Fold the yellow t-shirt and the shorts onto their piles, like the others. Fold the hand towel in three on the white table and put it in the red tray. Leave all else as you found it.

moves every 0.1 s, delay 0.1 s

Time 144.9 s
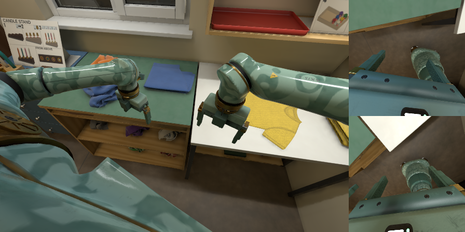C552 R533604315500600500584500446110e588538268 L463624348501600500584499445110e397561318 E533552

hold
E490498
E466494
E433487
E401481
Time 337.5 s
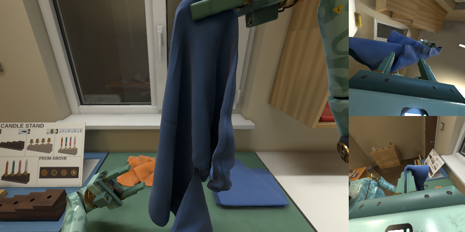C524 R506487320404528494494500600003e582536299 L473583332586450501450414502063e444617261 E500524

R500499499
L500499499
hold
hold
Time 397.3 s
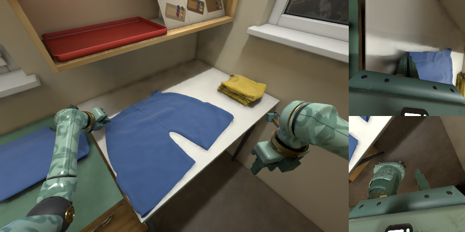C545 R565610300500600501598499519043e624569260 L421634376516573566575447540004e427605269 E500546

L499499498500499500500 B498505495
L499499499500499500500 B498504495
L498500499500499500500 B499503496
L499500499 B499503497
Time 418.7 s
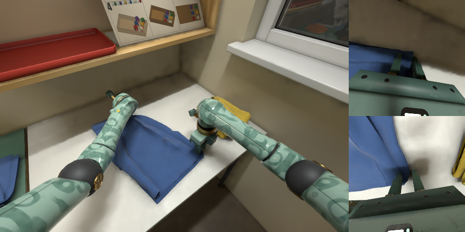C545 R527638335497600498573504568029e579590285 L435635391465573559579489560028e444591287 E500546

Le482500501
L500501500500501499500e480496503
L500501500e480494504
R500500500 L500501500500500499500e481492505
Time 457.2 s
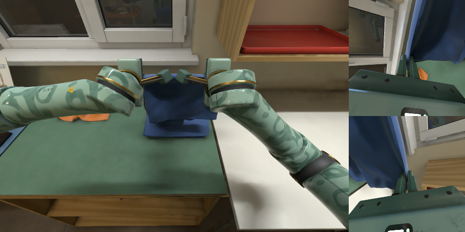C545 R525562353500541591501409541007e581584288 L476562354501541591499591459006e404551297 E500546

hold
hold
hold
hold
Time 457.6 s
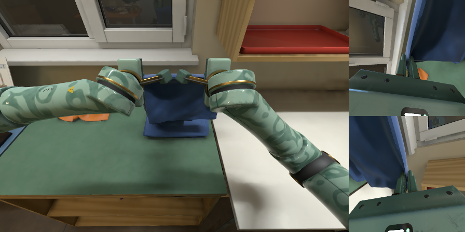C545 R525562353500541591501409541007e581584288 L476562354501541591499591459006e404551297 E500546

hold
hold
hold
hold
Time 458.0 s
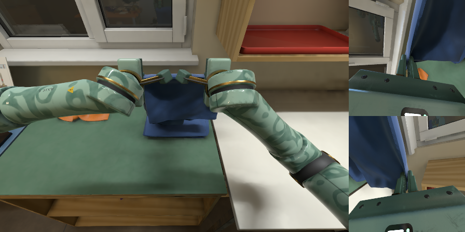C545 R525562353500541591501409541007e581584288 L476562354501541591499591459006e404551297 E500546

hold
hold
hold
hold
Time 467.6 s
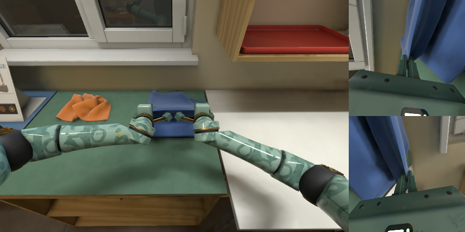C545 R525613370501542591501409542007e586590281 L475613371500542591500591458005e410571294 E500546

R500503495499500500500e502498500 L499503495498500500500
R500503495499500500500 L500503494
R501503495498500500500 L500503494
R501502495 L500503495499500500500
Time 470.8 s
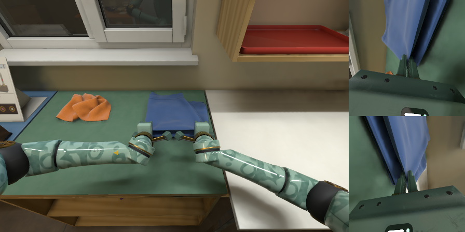C545 R525627355501553585501415553007e588596274 L475627355500554584499584446005e408577290 E500546

hold
hold
hold
R501499499 L499500499
R501499498
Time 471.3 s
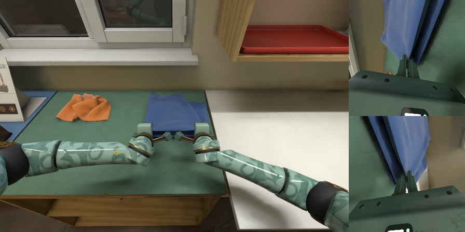C545 R524627355500554584501416554007e588596274 L475627355501554584499584446005e408577290 E500546

R501500497 L500501498
R501500497 L500501497
R501500497499501499500 L499501497
R501500497 L499500497
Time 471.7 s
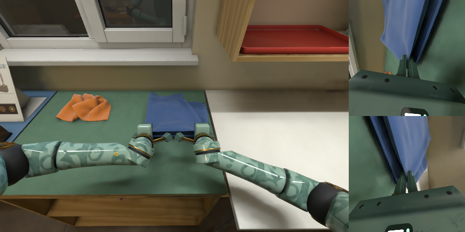C545 R525627354501554584501416554007e588596273 L475627354501554584499584446005e408577289 E500546

hold
hold
R501499499500500500512 L499500500500500500514
R501496501 L499497502
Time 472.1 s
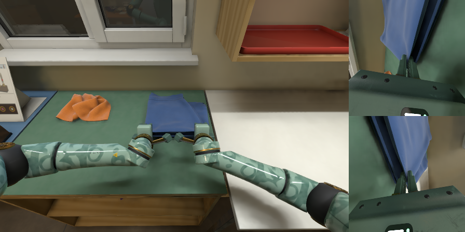C545 R525627354501554584500416554007e588597273 L475628354501554584499584446005e407577289 E500546

R500493503500500501511 L499493504499499500524
R499494504 L500493504
R499496502 L501496502500500499500
hold
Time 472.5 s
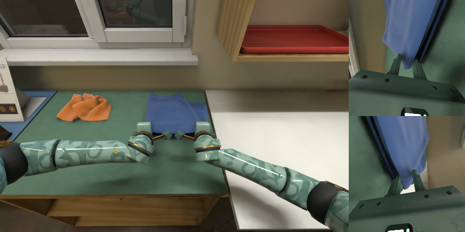C545 R525626355501554584501416554029e588596274 L475626355500555584500584445029e407576290 E500546

L500499499
R500499497 L500500497
R500499494 L500500494
R500499489e504500497 L500498489e498500499
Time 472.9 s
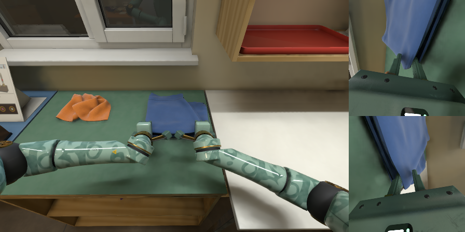C545 R525625354501554584501416554029e588596274 L475626355501554584500584446029e407576289 E500546

R500499485 L500498485
R500498481 L500498481
R500498480500500500503 L500497480500500501503
R500497480 L500496480
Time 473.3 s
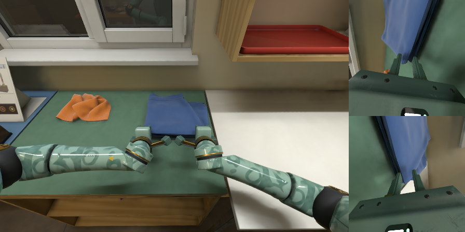C545 R525625347501554584501416554029e590597271 L475625348501554584500584446032e405577288 E500546

R500496481498500500500 L500496481499500500500
R500493481497500500500 L500493481497500500500
R500490481497500499505 L500489481496500500505e496499498
R500486480497500499500 L500485480496500500500e496498499
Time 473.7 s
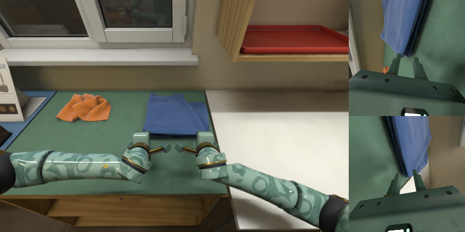C545 R525622339500557582501418557037e591599267 L475623340501557582500582443037e403579285 E500546

R500483479496500500503 L500483480497500500503e497499499
R499480479496500500500 L500481479496500500500e498500498
R499480480496501500500 L500479480496500500500e499500499
R500487488 L500486488
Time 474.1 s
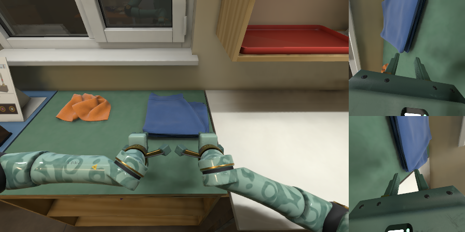C545 R525614330500562579501421562040e590602264 L474614330501562578500578438040e401578285 E500546

R500495495
R500499500500500500500
hold
hold
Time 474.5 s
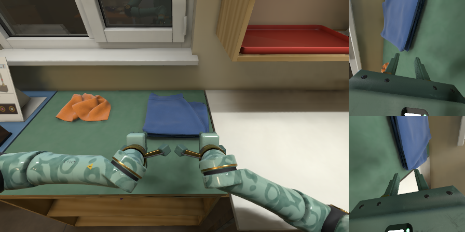C545 R525613328501562578501422562040e589603263 L474613329501562578500578438040e401578284 E500546

B500501500
B500506503
B500516507
B499527512
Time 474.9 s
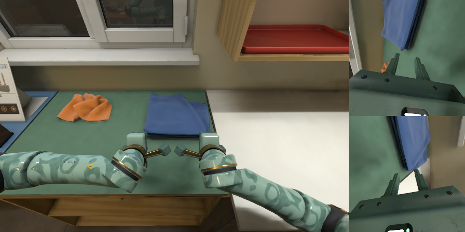C545 R524613328500562578501422562040e588603263 L474613329501562578500578438040e400579285 E500546

B499537517
B498545521
B498551523
L500499499 B498555524
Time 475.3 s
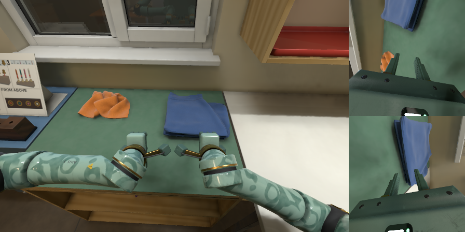C545 R524613328500562578501422562040e588603263 L474613329501562578500578438040e401579285 E500546

B498554524
B498553524
B498549522
B498541518
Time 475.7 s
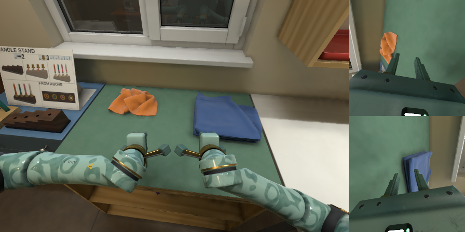C545 R525613328501562578501422562040e592603262 L474613329501562578500578438040e405579285 E500546

B499531514
B500521510
B500511505
B503509506
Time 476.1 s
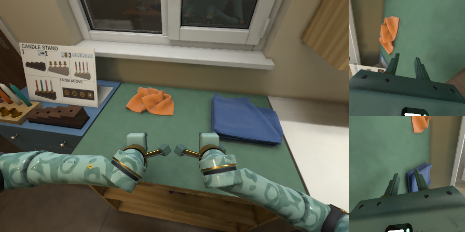C545 R525613328501562578501422562040e590603263 L475613329501562578500578438040e402578285 E500546

B508517513
B513529523
B518540531
B521548537
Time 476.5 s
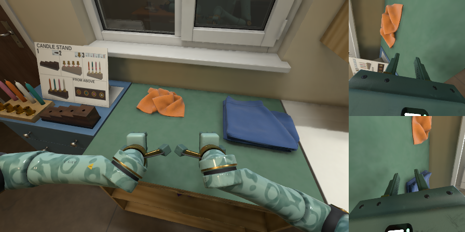C545 R525613328500562578501422562040e592603261 L474613329501562578500578438040e404579285 E500546

B522552541
B523552541
B521549538
B518542533
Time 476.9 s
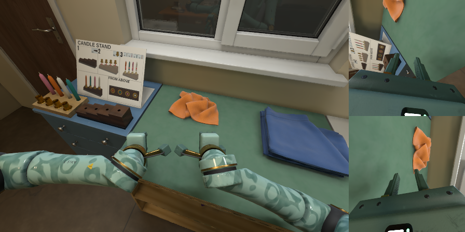C545 R525613328501562578501422562040e593603260 L475613329501562578500578438040e405579285 E500546

B514531525
B509518514
hold
hold
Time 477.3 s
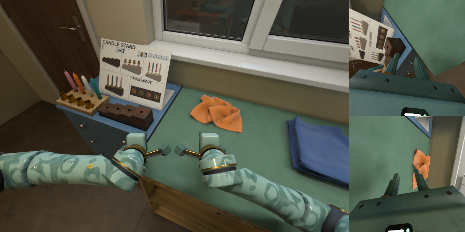C546 R525613328501562578501422562040e589603263 L475613329501562578500578437040e402578284 E500546

hold
hold
hold
hold
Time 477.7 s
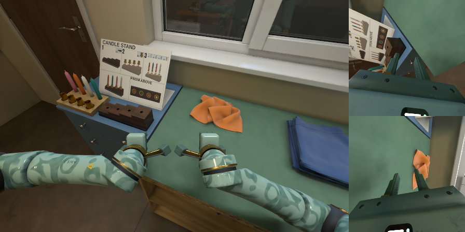C545 R525613328501562578501422562040e589603263 L475613329501562578500578438040e402579285 E500546

R502499500499502501500
R504499502498504502500
R506499504497507504500
R509498506496509505500
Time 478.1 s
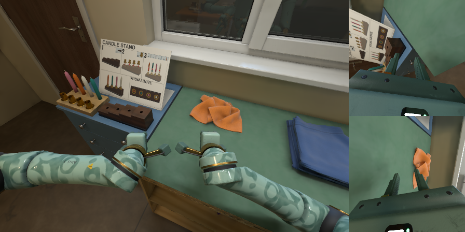C545 R526613329502564577505423564040e588603263 L474613329501562578500578438040e401579285 E500546

R511498506495511506500
R512498507495513507500
R513498508495514508500
R512498508495513507503
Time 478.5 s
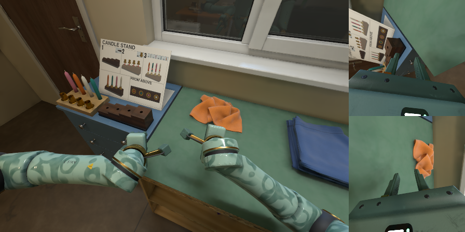C545 R531612332508570571524429567040e583606262 L474613329501562578500578438040e401579285 E500546

R512499508495513507500
R513499508494514507500
R513499509494514507500
R513499509495513507500e483501504
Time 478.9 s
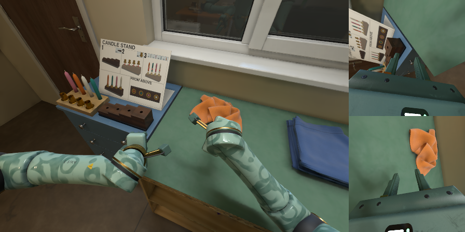C545 R536612336514577562544439566043e576608261 L474613329501562578500578438040e401579285 E500546

R513499508495513507500e484500505
R513499508495514507500e482500505
R512499508495514507500
R512500508495513507500
